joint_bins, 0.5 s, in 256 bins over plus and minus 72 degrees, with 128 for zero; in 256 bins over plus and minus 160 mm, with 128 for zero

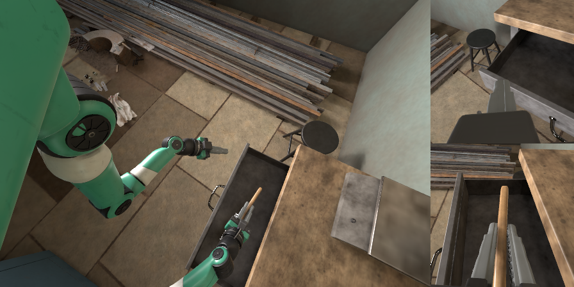R joints -28 -3 80 36 -30 135, 342 60 967, 53 61 -59, 75 -66 0, 13. L joints 50 -29 109 50 -50 -70, 263 294 999, 80 5 -60, 6 -100 0, 0. Torso joints 504. Base. Camera 204 56 1715, 3 36 -93, 100 -7 0

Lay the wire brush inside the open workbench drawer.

128 129 125 131 130 125 0 128 128 126 129 129 126 0 93 128 128 128
